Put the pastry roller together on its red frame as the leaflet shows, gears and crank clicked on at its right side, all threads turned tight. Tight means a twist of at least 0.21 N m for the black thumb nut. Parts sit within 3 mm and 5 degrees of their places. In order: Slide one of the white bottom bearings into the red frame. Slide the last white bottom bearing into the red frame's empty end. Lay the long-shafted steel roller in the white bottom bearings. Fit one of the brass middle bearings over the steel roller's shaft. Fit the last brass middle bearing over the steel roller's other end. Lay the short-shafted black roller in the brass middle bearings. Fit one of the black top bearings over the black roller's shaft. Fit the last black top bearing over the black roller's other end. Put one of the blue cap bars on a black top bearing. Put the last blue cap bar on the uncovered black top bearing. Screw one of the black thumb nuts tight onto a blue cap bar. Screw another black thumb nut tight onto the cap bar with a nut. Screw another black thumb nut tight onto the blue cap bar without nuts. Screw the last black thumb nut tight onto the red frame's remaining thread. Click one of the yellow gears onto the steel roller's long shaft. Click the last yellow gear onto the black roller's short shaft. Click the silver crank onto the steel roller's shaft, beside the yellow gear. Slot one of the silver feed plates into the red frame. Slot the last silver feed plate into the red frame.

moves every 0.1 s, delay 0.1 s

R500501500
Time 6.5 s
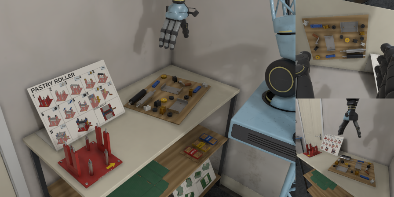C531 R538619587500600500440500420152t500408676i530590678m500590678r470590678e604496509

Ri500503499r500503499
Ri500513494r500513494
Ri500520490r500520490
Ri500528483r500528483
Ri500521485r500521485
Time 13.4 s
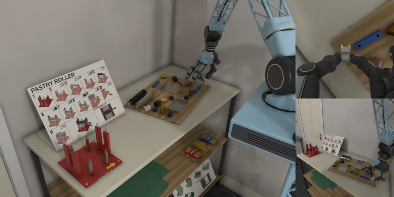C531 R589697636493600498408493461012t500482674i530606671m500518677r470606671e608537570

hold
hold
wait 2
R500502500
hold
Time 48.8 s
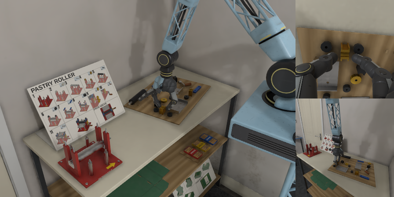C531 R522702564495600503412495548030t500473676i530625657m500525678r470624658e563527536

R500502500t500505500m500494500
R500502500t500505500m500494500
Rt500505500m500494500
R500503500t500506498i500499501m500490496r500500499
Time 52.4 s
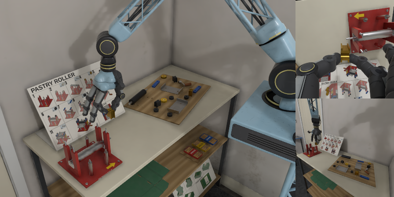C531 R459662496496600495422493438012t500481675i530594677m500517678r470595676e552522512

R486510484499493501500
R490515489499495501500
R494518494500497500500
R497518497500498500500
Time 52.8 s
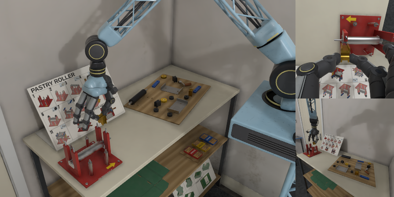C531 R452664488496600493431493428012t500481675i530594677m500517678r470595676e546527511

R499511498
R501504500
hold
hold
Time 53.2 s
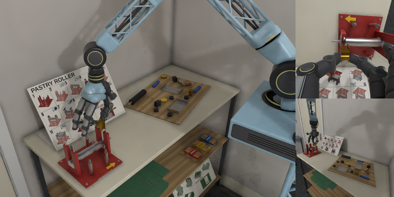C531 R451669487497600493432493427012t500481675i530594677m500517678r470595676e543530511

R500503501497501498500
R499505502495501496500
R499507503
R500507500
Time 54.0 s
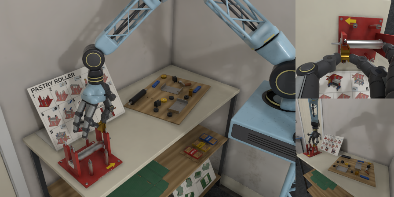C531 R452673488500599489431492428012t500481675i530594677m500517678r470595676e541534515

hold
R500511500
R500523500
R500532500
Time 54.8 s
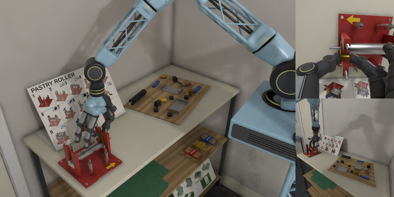C531 R451687488500599489431492428013t500481675i530594677m500517678r470595676e535542515

Rt500500499
Rt500500499m500500499
Rt500498499m500501499
Rt500493500i500510495m500507499r500510495
Rt500491501i500517491m500508500r500517491
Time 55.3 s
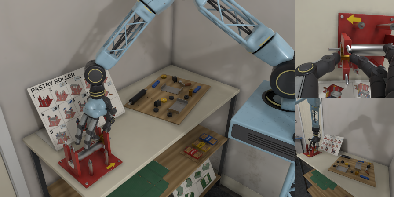C531 R451688488500599489431492428018t500478675i530594677m500520678r470595676e534543515

R500494501t500494501i500517490m500506500r500519489
R500483501t500498501i500516489m500502501r500516489
R501469500i500514489r500512491e515483502
R501457500t500499500i500511491r500510492
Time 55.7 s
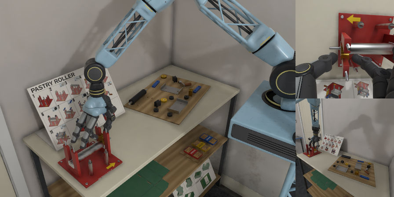C531 R451685488500599489431492428032t500471675i530613666m500527678r470614666e536541515

R503460503500501500500i500507494
R506471506500502500500r500503497
R511486512500503499500
R517495518500505499500
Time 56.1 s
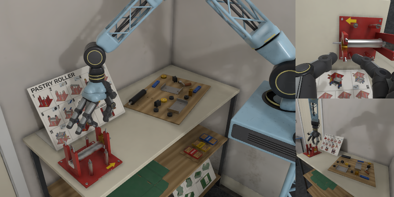C531 R453669489499599489430491429033t500471676i530623658m500527679r470624658e544532515

R526501528500508500500r500504497
R535506539501510500500
R542508547501512500500i500501500r500503497
R545509550501513500500
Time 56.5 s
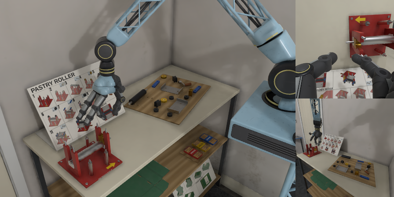C531 R463669500498599490423492436033t500470676i530624657m500527679r470624658e552526519

R547509551501514500500
R547510551501514500500
R547510551501514499500
R546510551501514499500
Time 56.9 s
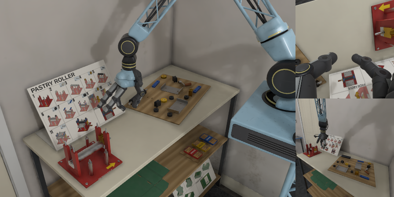C531 R483672521496600491412492453033t500470676i530625657m500527679r470625657e564519525

R546509551501514500500
R546509551501513500500
R547510551501513499500
R546510551501514499500
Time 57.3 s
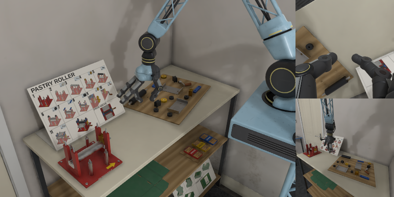C531 R502676542494600493404492471033t500470676i530625657m500527679r470625657e575516531

R546509551502514499500
R547509551502514499500
R546510551502514500500
R546510551501514500500
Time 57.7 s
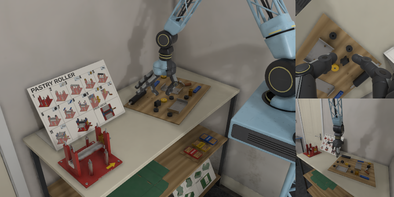C531 R522679564494600496401493491033t500470676i530625657m500527679r470625657e585516538

R546510551501514499500
R546510551501514499500
R545512550502513499500
R545516550502513499500
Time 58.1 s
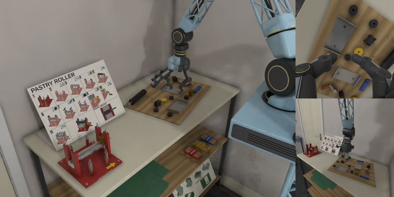C531 R542683585494600499401494512033t500470676i530625657m500527679r470625657e594518547

R542520546502512499500
R537524541502511499500
R528522530502508499500
R518517520501505499500
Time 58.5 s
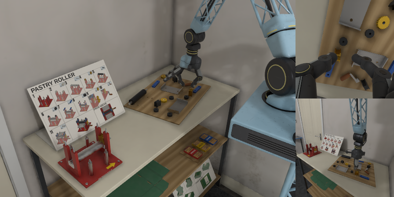C531 R560691605495600501404494529033t500470676i530625657m500527679r470625657e601524556

R509509510
R503504504501501500500
R500501500
hold
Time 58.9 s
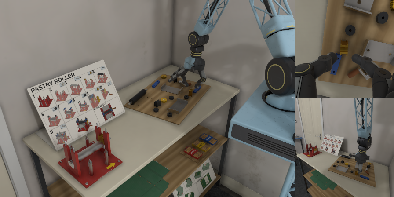C531 R565695610495600502406495534033t500470676i530625657m500527679r470625657e602527561

hold
R500506500
R501513500
R501516500
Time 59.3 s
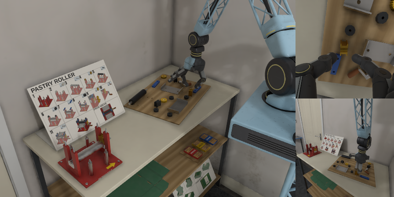C531 R565696610495600503406495534033t500470676i530625657m500527679r470625657e602528561

R500515499m500498499
R500510499500500500500t500503500m500495499
R500506500t500504500m500494499
Rt500504500m500495500
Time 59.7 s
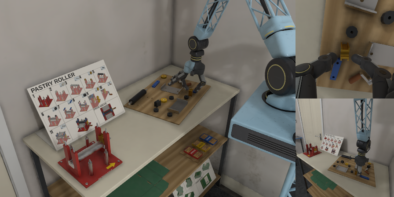C531 R566702610495600503406495534031t500471676i530625657m500525678r470625657e600531563

R500502500t500504500m500496500
Rt500504500m500496500
R500503499t500504500m500496500
Rt500504500m500496500
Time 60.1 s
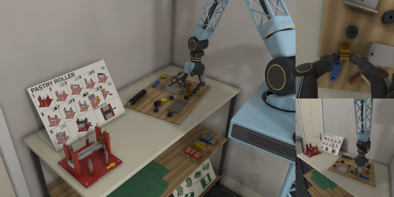C531 R566702610495600503406495534021t500476675i530625657m500519678r470625657e600532564

R500503500t500504500m500501500
Rt500507498i500499501m500488496r500498502
R500501500t500520492i500496503m500468484r500493506
Rt500531484i500492507m500452469r500493506
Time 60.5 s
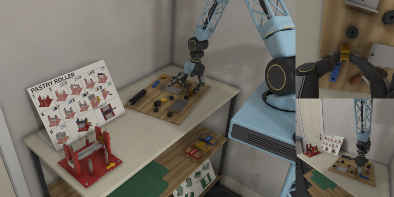C531 R566703610495600503406495534016t500479676i530625657m500518678r470625657e600532564

Rt500533481i500493506m500451466r500492506
R500495500t500534481i500492506m500450466r500492506
R500485500i500492506r500492506
R500479500i500492506r500492505e511484489
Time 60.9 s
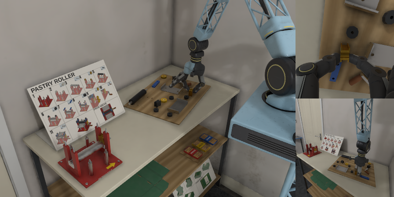C531 R566702610495600503406495534012t500481674i530616664m500516677r470615664e600532564

R500479500i500492505r500492505
R500486500i500494504r500492505
Ri500497502r500492505
Ri500496502r500492504
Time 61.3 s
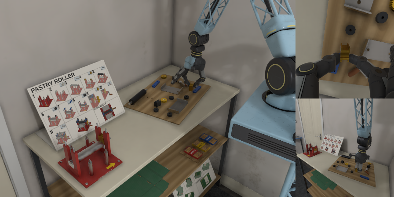C531 R566694610495600503406495534012t500481674i530606671m500516677r470606671e603526560

Rt500533483i500498501
Rr500496502
R496499495500502500500i500497501r500496502
R490497488500504500500
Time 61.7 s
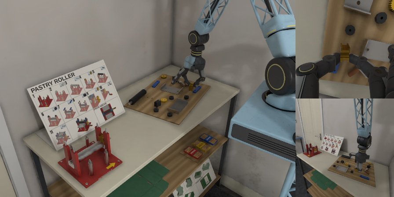C531 R565694610495600503406495534012t500481675i530604673m500516677r470598675e603526560

R480495477500508500500
R472492466499512500500i500496502r500499500
R465490459499515500500i500495502
R462489455500516500500
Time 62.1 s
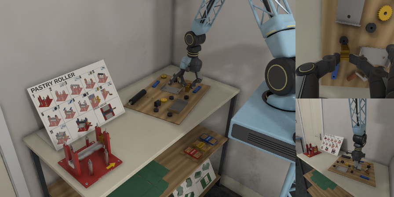C531 R558692601495600503410495544012t500481675i530600674m500516677r470594677e596523554

R461489454500516500500
R461489453500516500500e477486467
R461489454499516500500e486488473
R461488454499516500500e490490476
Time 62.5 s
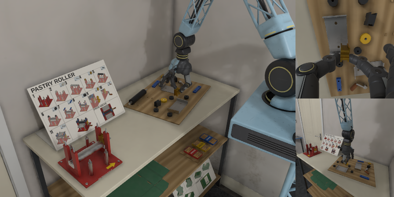C531 R541687582496600504423494564012t500481675i530595676m500516677r470594676e583517539

R459488453499516500500e491491476
R460489453500516500500e486491472
R462490455500516501500
R463490456500516501500
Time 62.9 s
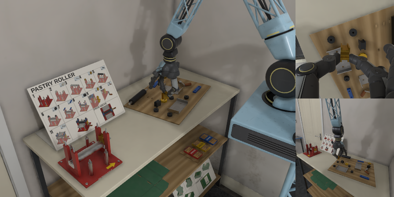C531 R524682563497600505440494580012t500481675i530595676m500516677r470594676e576514529

R463489457499516501500
R462489456499516501500
R462489456500516500500
R461489454500516500500
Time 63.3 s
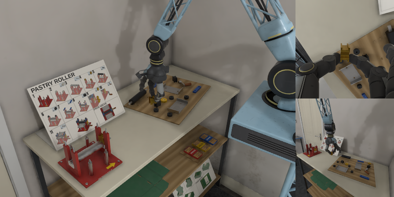C531 R508677545497600505461494592012t500481675i530595676m500516677r470594676e568512514

R460489452500516501500
R459489453500516501500
R458488451500517500500e485503465
R457488450500518500500e485504465
